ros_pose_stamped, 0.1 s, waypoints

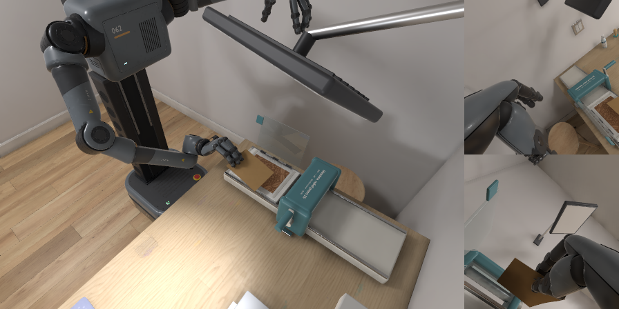R 592 -33 114, 97 -2 -26, 26 0 97, 0, tips 17 38 125, 24 53 126, 6 53 126, -13 48 121. L 569 197 484, 0 0 -100, -100 0 0, 96, tips 17 13 122, 29 -106 123, 6 -107 125, -18 -107 121. Camera 958 -490 790, -44 51 -74, 77 63 -2
right_pose: {position: {x: 0.5917, y: -0.0330, z: 0.1144}, orientation: {x: 0.565, y: 0.555, z: 0.424, w: 0.438}}
right_gripper: {position: 0.0000}
right_thumb: {thumb_x: 0.0167, thumb_y: 0.0378, thumb_z: 0.1250}
right_index: {index_x: 0.0240, index_y: 0.0532, index_z: 0.1256}
right_middle: {middle_x: 0.0056, middle_y: 0.0528, middle_z: 0.1256}
right_ring: {ring_x: -0.0126, ring_y: 0.0477, ring_z: 0.1209}
left_pose: {position: {x: 0.5690, y: 0.1973, z: 0.4843}, orientation: {x: 0.707, y: -0.707, z: -0.001, w: 0.000}}
left_gripper: {position: 0.0960}
left_thumb: {thumb_x: 0.0169, thumb_y: 0.0127, thumb_z: 0.1219}
left_index: {index_x: 0.0291, index_y: -0.1060, index_z: 0.1235}
left_middle: {middle_x: 0.0056, middle_y: -0.1069, middle_z: 0.1246}
left_ring: {ring_x: -0.0180, ring_y: -0.1070, ring_z: 0.1210}

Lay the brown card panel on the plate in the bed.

right_pose: {position: {x: 0.6056, y: -0.0005, z: 0.1197}, orientation: {x: 0.565, y: 0.561, z: 0.424, w: 0.433}}
right_thumb: {thumb_x: 0.0169, thumb_y: 0.0477, thumb_z: 0.1221}
right_index: {index_x: 0.0230, index_y: 0.0475, index_z: 0.1237}
right_middle: {middle_x: 0.0056, middle_y: 0.0492, middle_z: 0.1245}
right_ring: {ring_x: -0.0122, ring_y: 0.0479, ring_z: 0.1206}
left_pose: {position: {x: 0.5693, y: 0.1969, z: 0.4841}, orientation: {x: 0.707, y: -0.707, z: 0.000, w: 0.001}}
